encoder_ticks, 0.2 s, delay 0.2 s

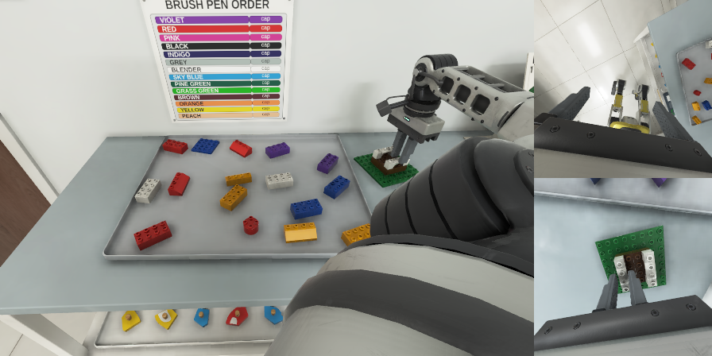R joints 113 118 -106 75 -101 91 -98, 144 -701 58, 0 0 -100, 83 -56 0, 19. L joints 153 31 -121 92 -39 97 -130, 374 153 388, 0 0 -100, 0 -100 0, 110. Torso joints 342. Base. Head -53 41. Camera 91 -68 444, 46 -61 -65, -80 -60 0
3335,3387,839,2899,895,3088,937,19,3783,2401,674,3098,1599,3153,566,110,342,0,0,2048,1443,2510

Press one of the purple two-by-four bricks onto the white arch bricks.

3351,3377,856,2909,883,3120,949,30,3783,2402,673,3100,1598,3152,566,110,343,0,0,2048,1444,2510
